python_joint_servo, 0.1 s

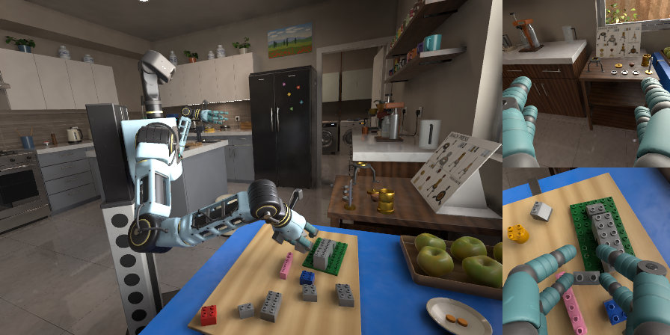R joints -9 35 38 103 70 -86 42, 445 -462 93, 58 35 -73, 51 -86 0, 20, tips 19 -18 131, 19 18 131, -19 22 132, -19 -22 132. L joints -7 44 71 128 100 -83 68, 376 422 424, 91 -38 -19, -40 -90 -14, 112, tips 19 66 131, 19 -66 131, -19 -66 131, -19 66 131. Torso joints 634. Base. Camera 180 -997 439, 23 95 -23, 97 -25 -6
right.servo_j([-0.162, 0.617, 0.665, 1.790, 1.227, -1.496, 0.728])
right.gripper.move(0.020)
right.move_thumb(0.019, -0.018, 0.131)
right.move_index(0.019, 0.018, 0.131)
right.move_middle(-0.019, 0.022, 0.132)
right.move_ring(-0.019, -0.022, 0.132)
left.servo_j([-0.130, 0.765, 1.241, 2.241, 1.740, -1.441, 1.186])
left.gripper.move(0.112)
left.move_thumb(0.019, 0.066, 0.131)
left.move_index(0.019, -0.066, 0.131)
left.move_middle(-0.019, -0.066, 0.131)
left.move_ring(-0.019, 0.066, 0.131)
torso.move(0.634)
base.move(0.000, 0.000, 0.000)

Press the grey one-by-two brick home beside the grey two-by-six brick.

right.servo_j([0.128, 0.706, 0.389, 1.571, 1.232, -1.479, 0.675])
right.gripper.move(0.019)
right.move_thumb(0.019, -0.017, 0.131)
right.move_middle(-0.019, 0.014, 0.130)
right.move_ring(-0.019, -0.014, 0.131)
